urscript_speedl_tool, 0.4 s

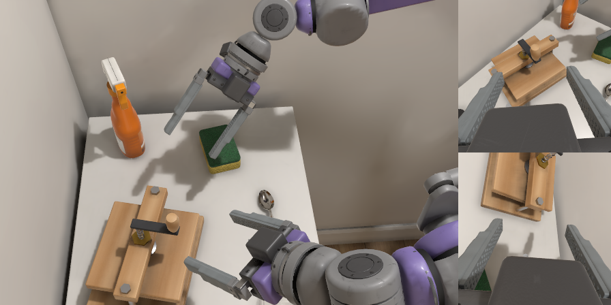R -62 676 526, -56 65 -51, -80 -59 12, 80. L -17 609 302, -62 57 53, 65 0 76, 80. Camera 842, 0 81 59, 100 0 0

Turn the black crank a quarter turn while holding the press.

halt
